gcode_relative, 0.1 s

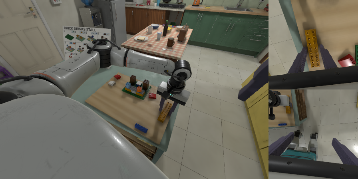R 363 -84 370, 0 0 -100, 0 -100 0, 128. L 478 134 30, 0 0 -100, -13 99 0, 43. Base. Head 41 45. Camera 131 53 509, 53 46 -71, 66 -75 0

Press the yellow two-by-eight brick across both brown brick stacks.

T2 G91 G1 X0.0 Y0.0 Z0.0 A0.0 B0.0 C0.0 S19.6
